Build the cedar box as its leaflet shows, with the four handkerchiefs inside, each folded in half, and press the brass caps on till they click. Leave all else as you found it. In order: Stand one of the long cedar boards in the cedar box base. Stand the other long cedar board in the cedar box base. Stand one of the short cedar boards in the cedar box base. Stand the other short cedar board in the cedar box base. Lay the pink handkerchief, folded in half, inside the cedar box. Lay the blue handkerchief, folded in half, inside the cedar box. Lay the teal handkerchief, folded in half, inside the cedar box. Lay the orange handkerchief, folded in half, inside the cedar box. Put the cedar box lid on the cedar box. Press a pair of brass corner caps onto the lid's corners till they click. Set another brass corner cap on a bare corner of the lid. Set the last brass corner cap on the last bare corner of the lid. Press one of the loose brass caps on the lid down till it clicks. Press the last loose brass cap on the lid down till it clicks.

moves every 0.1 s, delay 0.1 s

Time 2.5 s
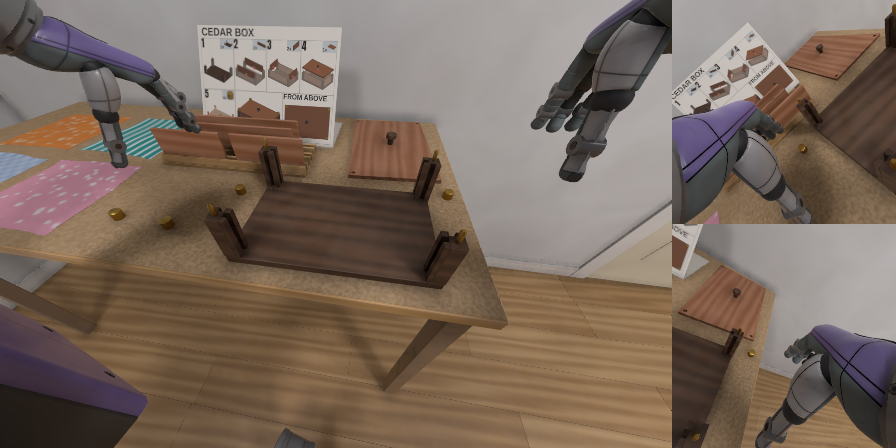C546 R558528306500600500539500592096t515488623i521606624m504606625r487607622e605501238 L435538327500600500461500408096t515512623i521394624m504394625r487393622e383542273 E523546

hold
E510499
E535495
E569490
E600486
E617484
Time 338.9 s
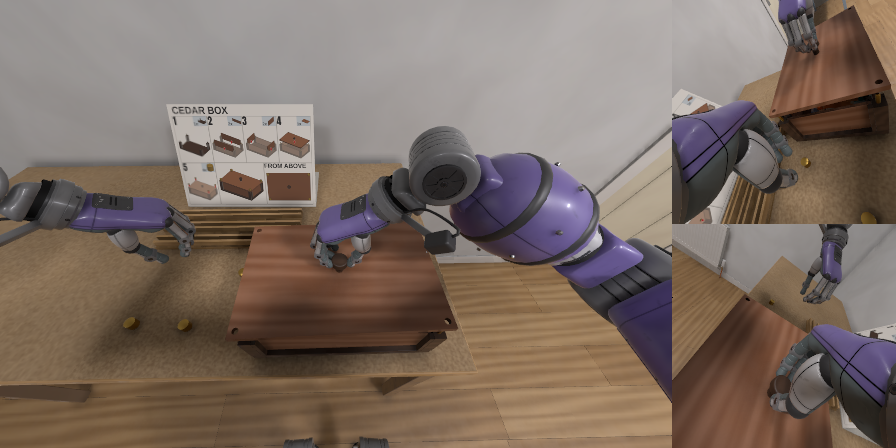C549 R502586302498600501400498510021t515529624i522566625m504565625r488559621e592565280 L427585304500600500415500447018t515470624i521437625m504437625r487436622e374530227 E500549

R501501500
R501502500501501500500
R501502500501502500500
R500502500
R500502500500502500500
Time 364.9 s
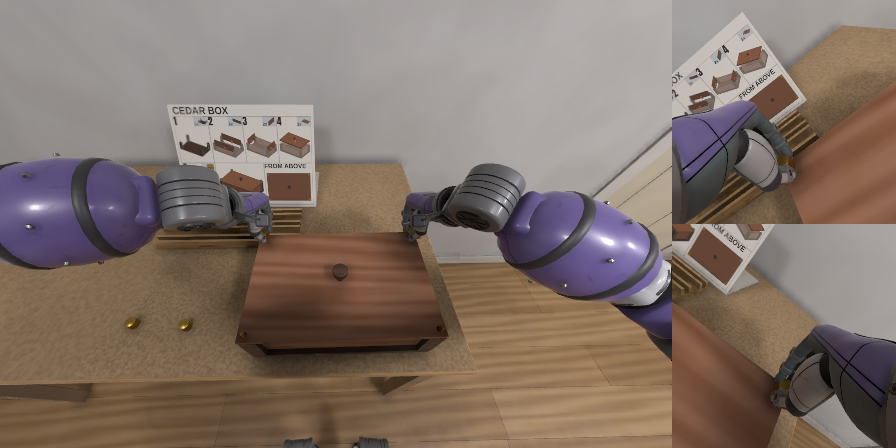C549 R542599330500600500488500599011t517533624i521558624m504560625r488555621e607566263 L461598326500600500495500400011t514466624i520440625m503439625r487445622e390539271 E500549

hold
L500501501
L500502501
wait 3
L500501501t503473489m502512494
hold
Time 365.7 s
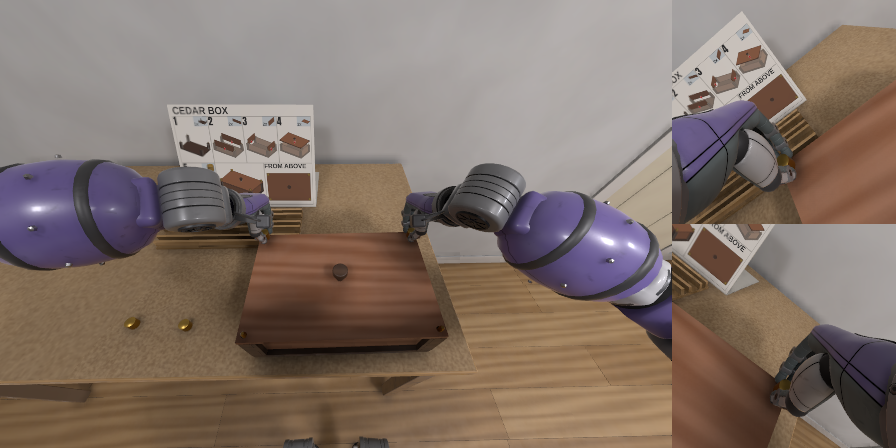C549 R542599330500600500488500599011t517533624i521558624m504560625r488555621e607566263 L461598326500600500494500400011t514466624i520441625m503439625r487445622e390539271 E500549

hold
L500501501
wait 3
L500501501
hold
hold
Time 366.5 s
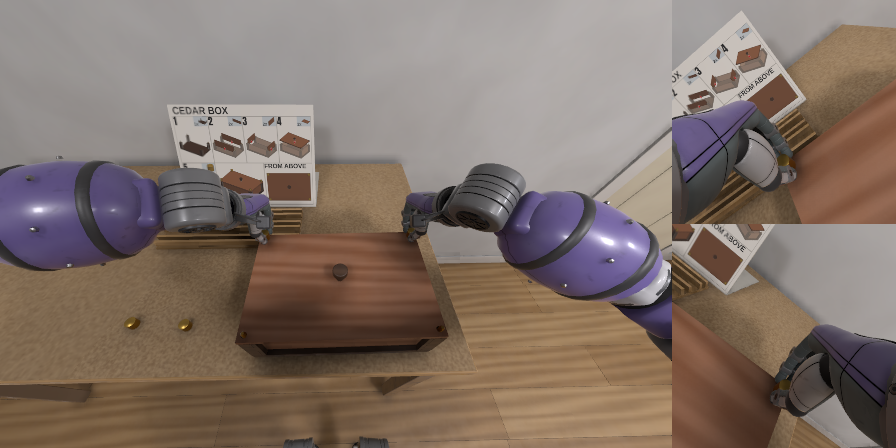C549 R542599330500600500488500599011t517533624i521558624m504560625r488555621e607566263 L460599326500600500495500400011t515467624i520441625m504440625r487445622e390539270 E500549

hold
L500501501
hold
L500501501
hold
Rt501528488
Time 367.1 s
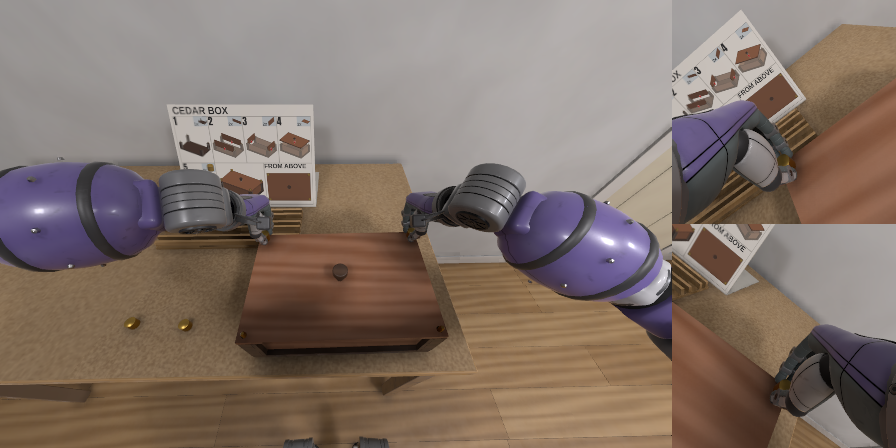C549 R542599330500600500488500599011t517533624i521558624m504560625r488555621e607566263 L460599326500600500495500400011t515467624i520441625m504440625r487445622e390540270 E500549

hold
hold
L500501501
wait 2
L500502501
hold
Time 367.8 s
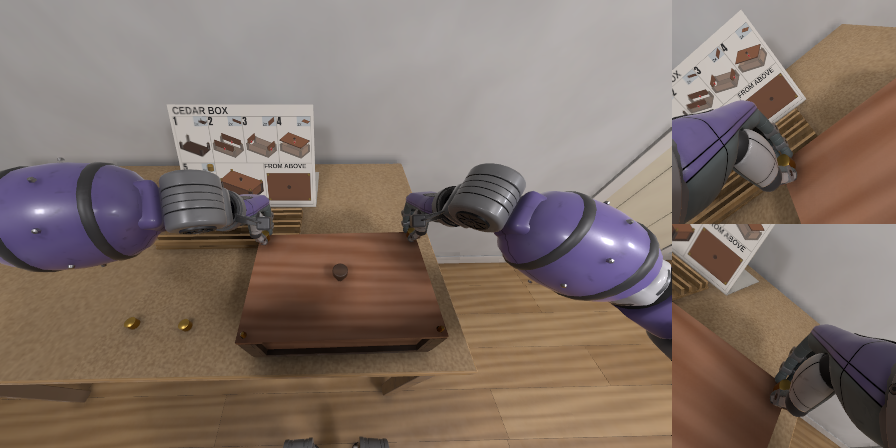C549 R542599330500600500488500599011t516533624i521558624m504560625r488555621e607566263 L460599326500600500495500400011t515467624i520441625m504440625r487445622e390540270 E500549

hold
L500503501
hold
hold
L500504500
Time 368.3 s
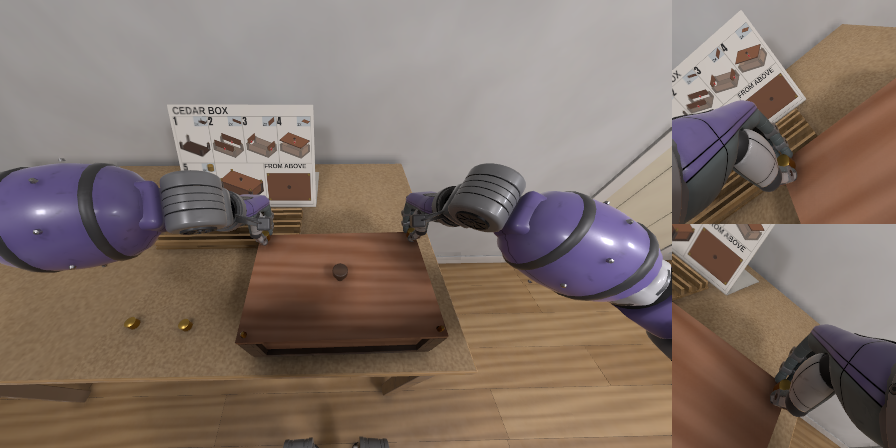C549 R542599330500600500488500599011t516533624i521558624m504560625r488555621e607566263 L460599327500600500495500400011t515467624i520441625m504440625r487445622e390540271 E500549

Rm500490495
hold
R501501501
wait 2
L500504501
L500505501
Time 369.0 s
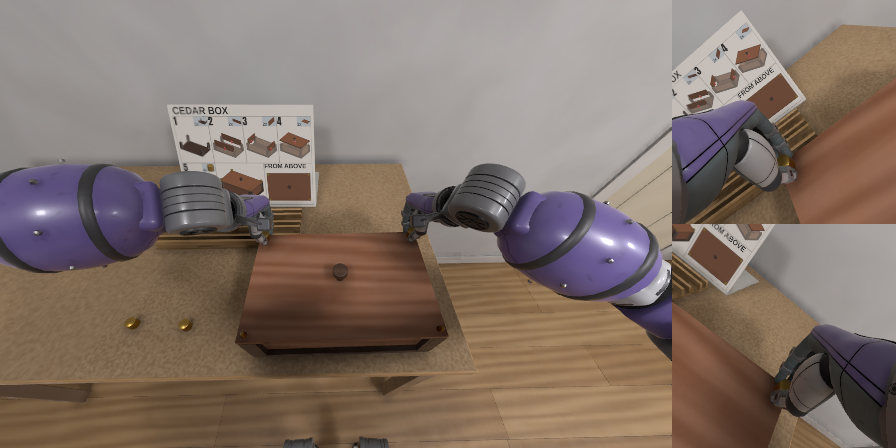C549 R542599330500600500488500599011t516533624i521558624m503560625r488555621e607566263 L460599327500600501494501400011t515467624i520441625m504440624r487445622e390540271 E500549

hold
hold
L500505500
L500506500
hold
hold
hold
L500507500
hold
hold
Lt502471488m501510496
L499508500
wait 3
L500509500
hold
Lt504469486i500515494m501508497
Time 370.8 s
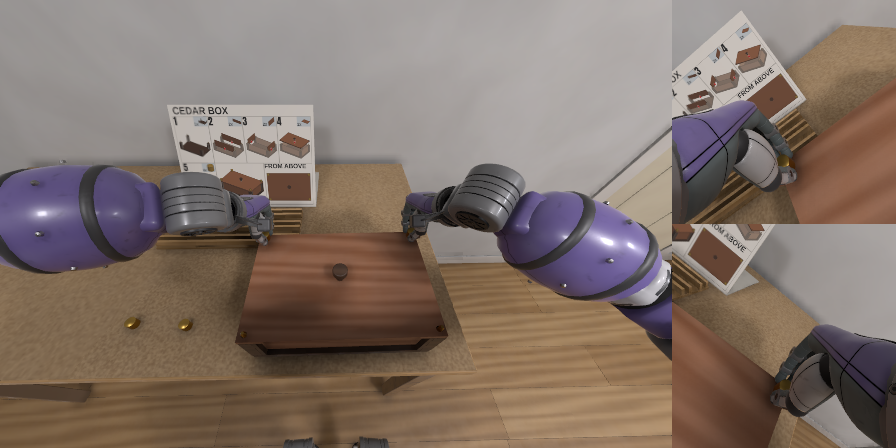C549 R542599330500600500488500599011t516533624i521558624m503560625r488555621e607567264 L461600327500600501494501400011t514468624i520442624m504441624r487445622e390540271 E500549

hold
hold
hold
L500510500
hold
hold
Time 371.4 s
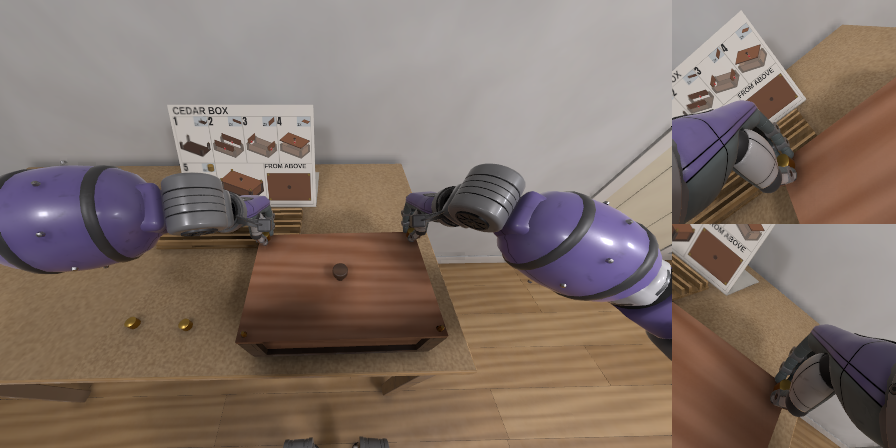C549 R542599330500600501488499599011t516533624i521558624m503560625r488555621e607567264 L461600327500600501494501400011t515468624i522442624m504440624r487445622e390540271 E500549

hold
L500511501
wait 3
L499512500
hold
hold
L500511500
L500510500
L500509501
L500507501
L500506500
L500504500
L500503500
L500502501
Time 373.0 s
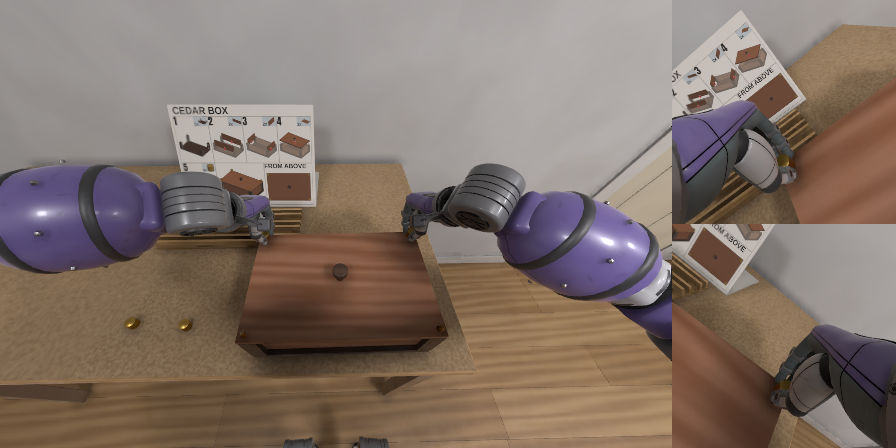C549 R542599330500600500488500599011t516533624i521558624m503560625r488555621e607566263 L460599327500600501495501400011t515467624i522442625m504440624r487445622e390540270 E500549

L500501501
hold
L500501501
hold
hold
hold
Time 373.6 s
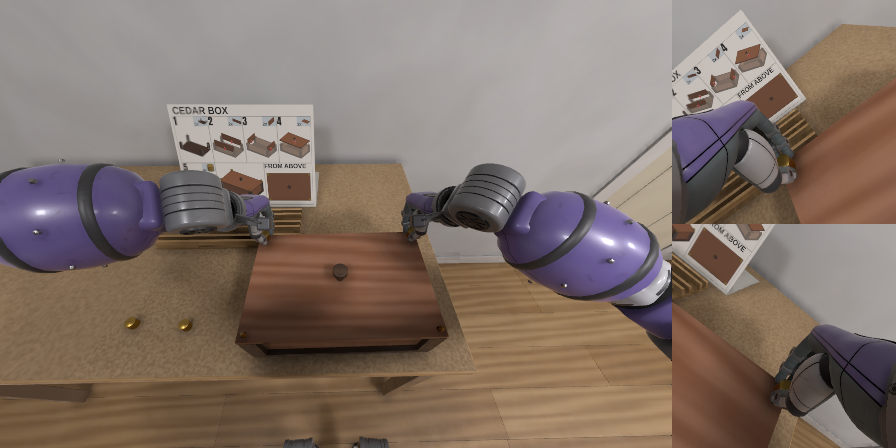C549 R542599329500600500488500599011t516533624i521558624m503560625r488555621e607566263 L460599326500600500495500400011t515467624i522442625m504440625r487445622e390540270 E500549

L500500501
hold
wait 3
L500500501
Lt504471488m501510496
hold
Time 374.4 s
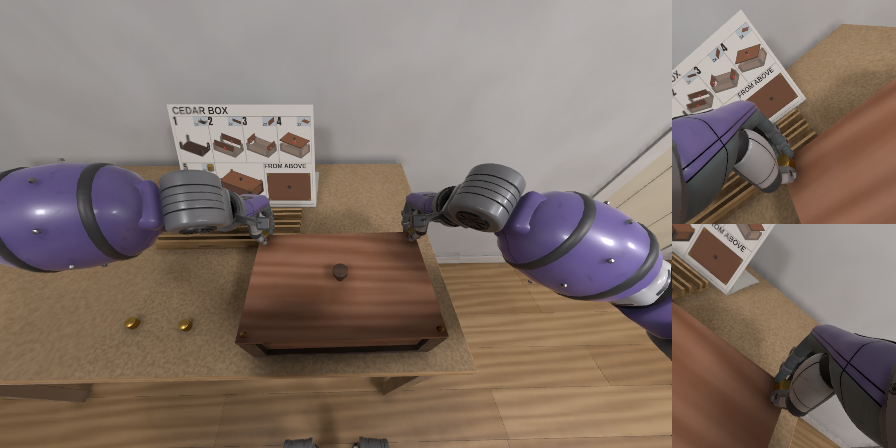C549 R542599329500600500488500599011t516533624i521558624m503560625r488555621e607566263 L460599326500600500495500400011t515467624i522442625m504440625r487445622e390540270 E500549

hold
hold
hold
L500499501
hold
hold
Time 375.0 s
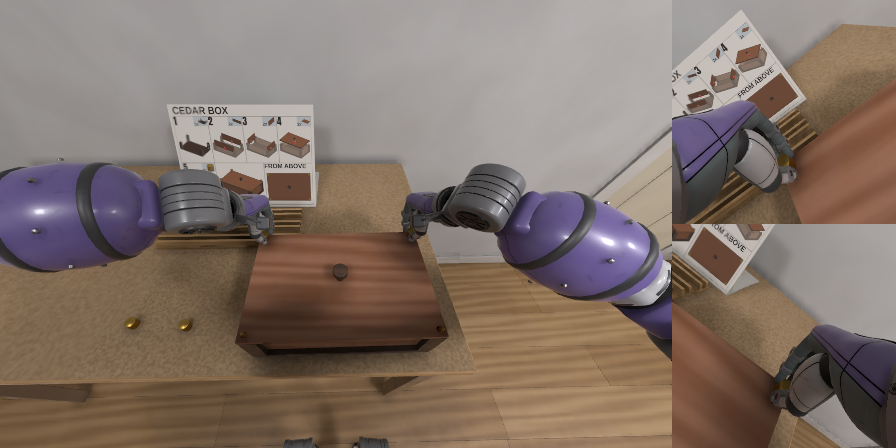C549 R542599329500600500488500599011t516533624i521558624m503560625r488555621e607566263 L460599326500600500495500400011t515467624i522442625m504440625r487445622e390540270 E500549

hold
hold
hold
hold
L500499500
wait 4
R501500501 L501501501
R501499501 L501502501
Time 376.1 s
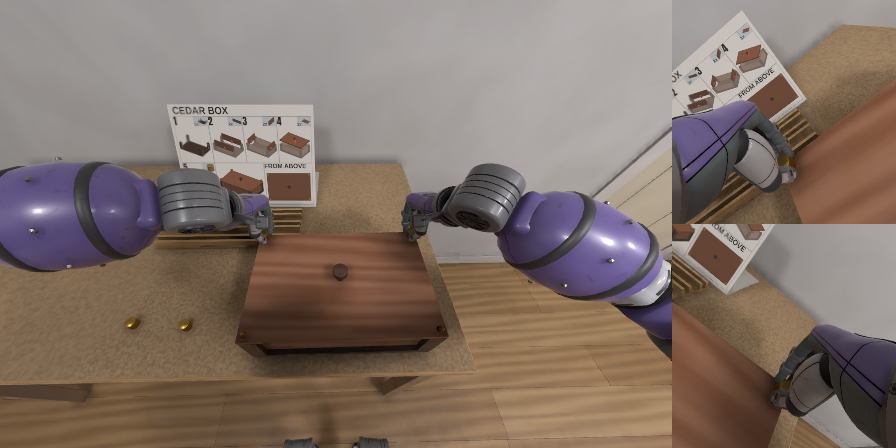C549 R542599329500600500488500599011t516533624i521558624m503560625r488555621e607566263 L460599326500600500495500400011t515467624i522441625m504440625r487445622e390540270 E500549

R501498501 L500503501
L500503501
R501498501 Le501497502
hold
hold
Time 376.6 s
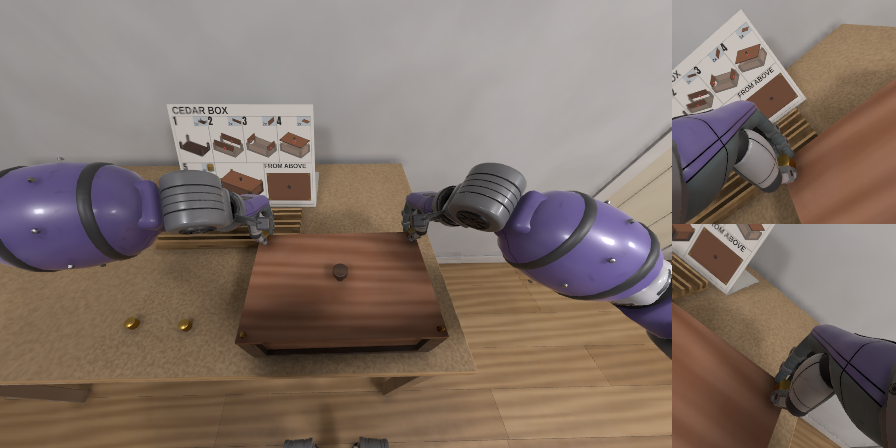C549 R542599329500600500488500599011t516533624i521558624m503560625r488555621e607566263 L460599326500600500494500400011t515467624i522442625m504440625r487445622e390539271 E500549

hold
R501497501
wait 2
Lt501478492i499512496m500508497
Lt500492498i499504499m500503499
R500497500 L500501500t500501500i500499500m500499500r500499500
Rt500527488i499485493m501490496 Lt500501500i500498500r500498500
Lt500501500i500498500m500498500r500497500
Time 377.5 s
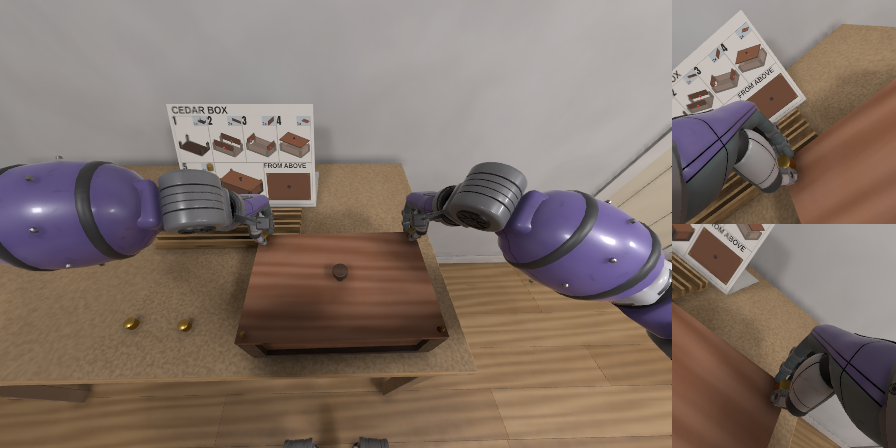C549 R542599329500600500488500599011t516533624i520558624m503560625r488555621e607566263 L460599326500600500495500400016t515470624i522440625m504439625r487444622e390539270 E500549

Lt500501500i500498500m500497500r500497500
Lt500504500i500495500m500494500r500494500
Li500495500r500491500
Lt500502500i499496500m500498500r500492500
hold
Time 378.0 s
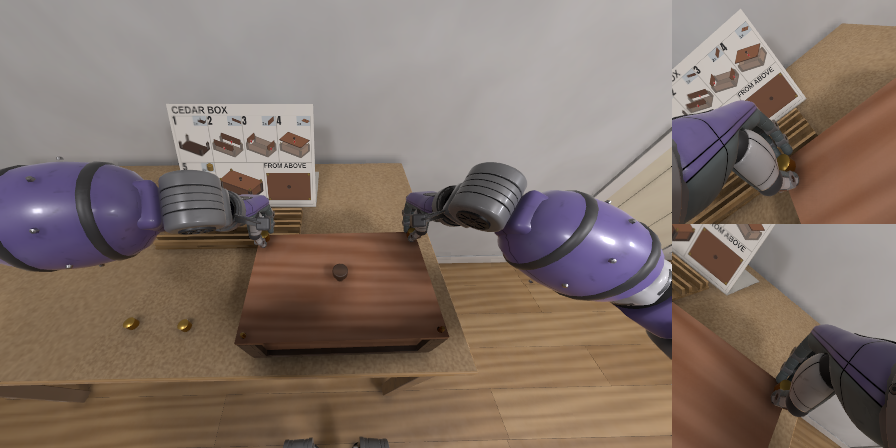C549 R542599329500600500488500599011t515533624i519558624m503561625r488555621e607566263 L460599326500600500495500400025t515474624i522434625m504433625r487435622e390539270 E500549

hold
L501499500
R501498500 L500498500
R501499500 L500497500
L500497499
R501500500
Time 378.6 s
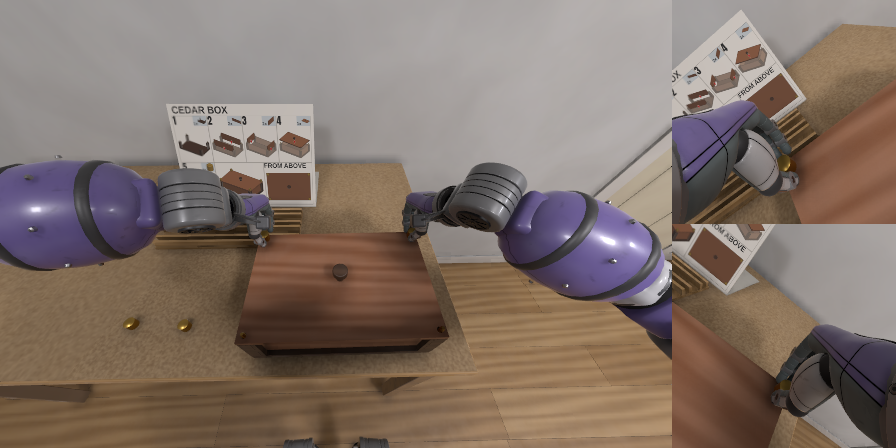C549 R542599329500600500488500599011t515533624i519558624m503561625r488555621e607566263 L460598326500600500495500400025t515474624i521434625m504434625r487433622e390539270 E500549

L500499500
L500499500
hold
hold
Lt500496500i500502500m500502500r500503500
Lt500494500i500504500m500504500r500505500
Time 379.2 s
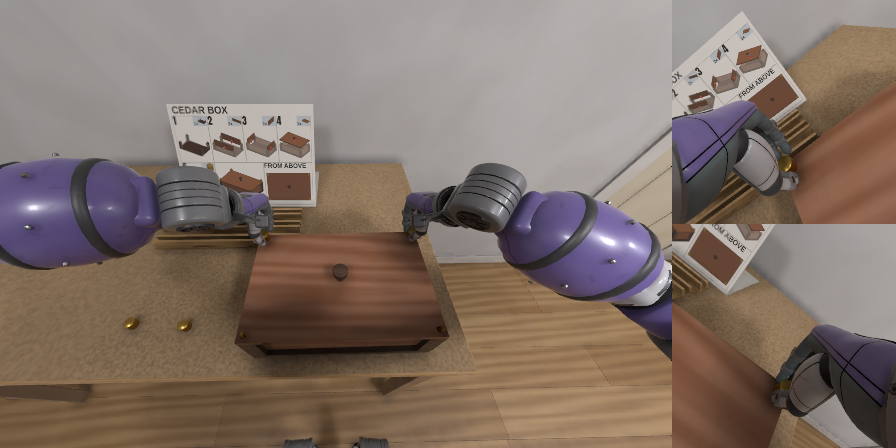C549 R542599329500600500488500599011t515533624i519558624m503561625r488555621e607566263 L460598326500600500495500400024t515473624i521434625m504434625r487434622e390538270 E500549

Lm500504500r500505500
Lt500500499i500504500m500504500r500505500
Lt500501499i500504500m500504500r500505500
Li500504500m500499500r500505500
Li500505500m500499500r500505500
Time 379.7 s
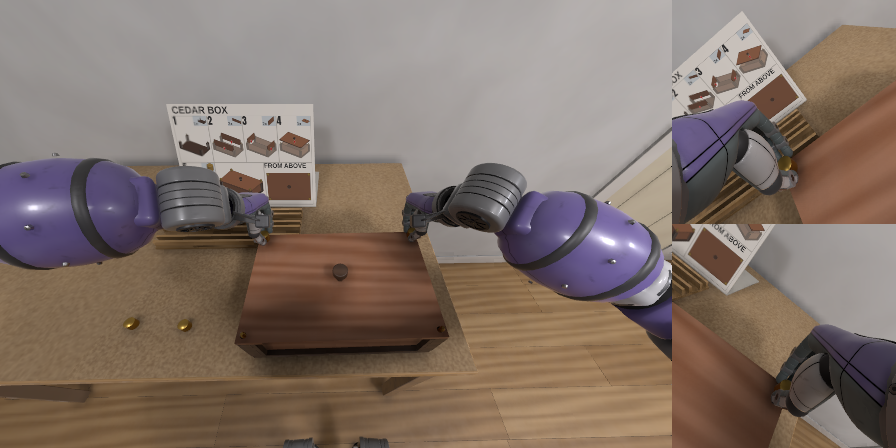C549 R542599329500600500488500599011t515533624i519558624m503560625r488555621e607566263 L460598326500600500495500400017t515472624i521440625m504439625r487442622e390538270 E500549

Lt501494499i500503499m500502499r500502500
Lt501484496i499507497m500506498
Lt501485496
Lt501486496i500507497
Lt501484495i500509497m501506498
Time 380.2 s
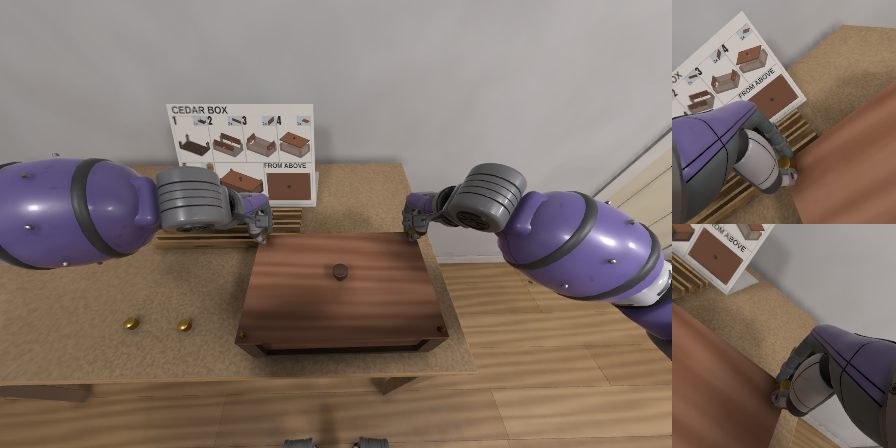C549 R542599329500600500488500599011t515533624i519558624m503561625r488555621e607566263 L460598326500600500494500400013t515468624i521441625m503439625r487444622e390538270 E500549

Lt501482494i499511496m501507498
Li499511496
Lt502481494i499512496m501508497r500501500
hold
hold
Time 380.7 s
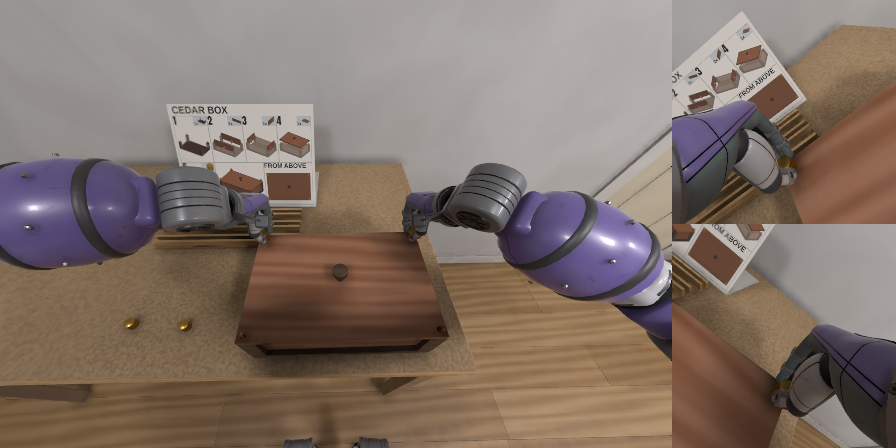C549 R542599329500600500488500599011t515533624i519558624m503561625r488555621e607566263 L460598326500600500495500400012t515468624i521441625m504439625r487445622e390538270 E500549

hold
L500501500
L500502500
L500503500
L500504500t501480492m500509496
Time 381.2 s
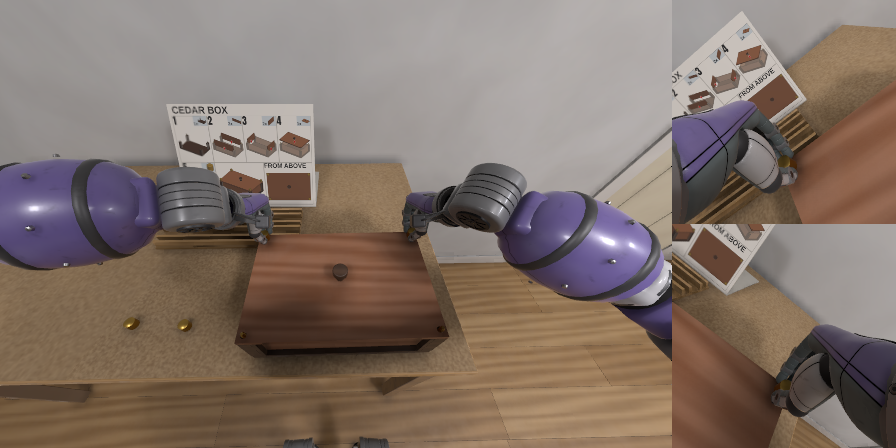C549 R542599329500600500488500599011t515533624i519558624m503561625r488555621e607566263 L460598326500600500494500400012t516468624i521441625m504439625r487445622e390539270 E500549

L500505500t502477491i499514494
L500505500t502474490i499515494m500510496
L500506500t502473489i499516494
Li499515494
L499507500
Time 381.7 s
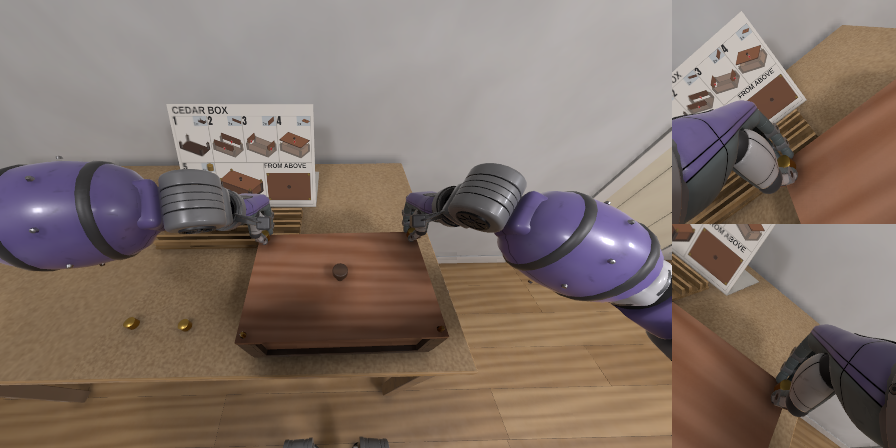C549 R542599329500600500488500599011t515534624i519558624m503561625r488555621e606566263 L461599327501600501494501400011t516468624i521442625m503441624r487445622e390539271 E500549

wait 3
L499507500
L499508500
L499509500
L499509500
L499509500
L499509500
hold
hold
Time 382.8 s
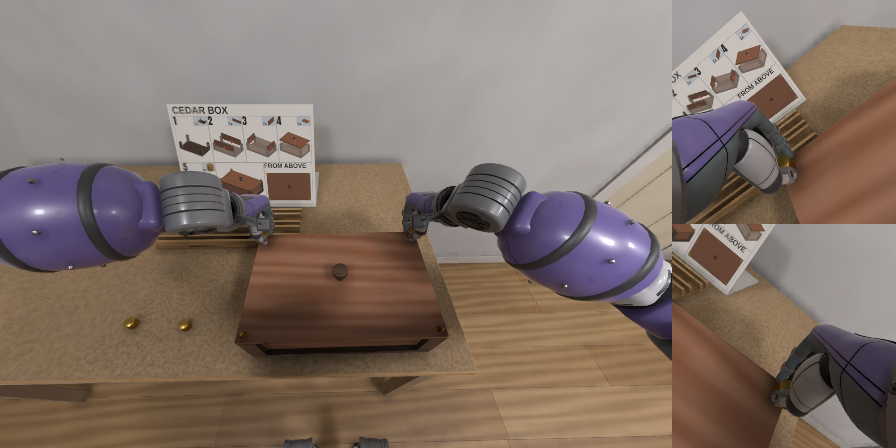C549 R542599329500600501488499599011t515534624i519558624m503561625r488555621e606567263 L461599327501600501494501400011t515468624i521443624m503441624r487445622e390539271 E500549

L499509500
hold
L499510500
L499511500t501472488
L499511500t503472488
Rt501526489i501485494m501488495
L499511500
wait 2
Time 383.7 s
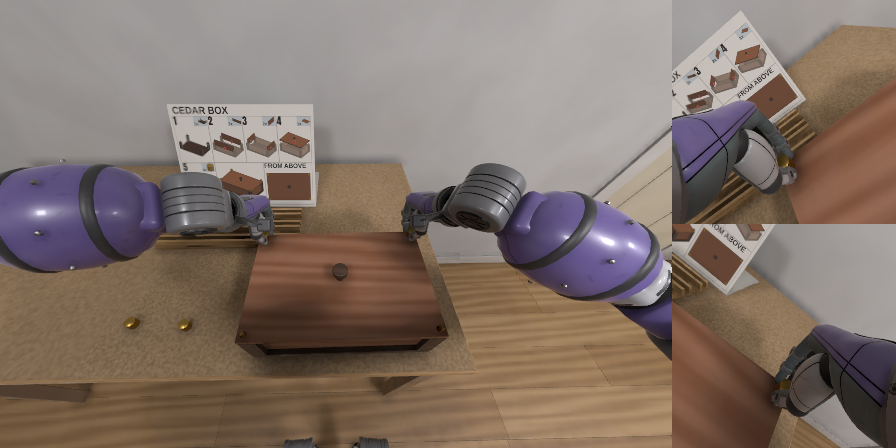C549 R542599329500600501488499599010t516534623i521558624m503561625r488555621e606567263 L461599327501600501494501400011t515468623i521443624m503441624r487445622e390540271 E500549

hold
L499510500
L499508500
L499507500
L499505500
L499504500
L499503500
